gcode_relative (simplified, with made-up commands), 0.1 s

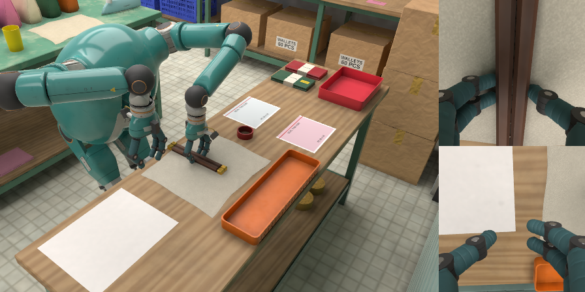R 493 -297 198, 1 0 -100, 0 100 0, 34, tips 0 -26 146, 12 25 147, -12 25 147. L 445 -30 16, 0 0 -100, 0 -100 0, 33, tips 0 26 145, 12 -24 146, -12 -24 146. Base. Camera 1118 -867 867, -46 66 -60, 81 59 3

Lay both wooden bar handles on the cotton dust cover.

T1 G91 G1 X0.0 Y0.0 Z0.0 A0.0 B0.0 C0.0 S35.1
T2 G91 G1 X-8.4 Y0.8 Z-0.1 A0.0 B0.0 C0.0 S30.8
T2 M100 (thumb) 0.0 1.3 1.0
T2 M100 (index) 0.0 -0.9 0.9
T2 M100 (middle) 0.0 -1.0 1.0
